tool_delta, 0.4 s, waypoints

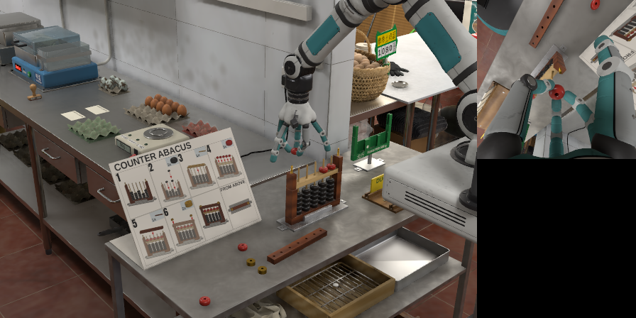R 164 744 1714, -1 100 0, -44 0 90, 23, tips 0 -19 146, 91 -30 144, 12 16 146, -11 15 145, -90 -29 145. Base. Camera 987, 0 41 91, 100 0 0

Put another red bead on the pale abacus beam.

R427509509500499476485t500507496i500500500m497493496r503495497l500500500 B500500500
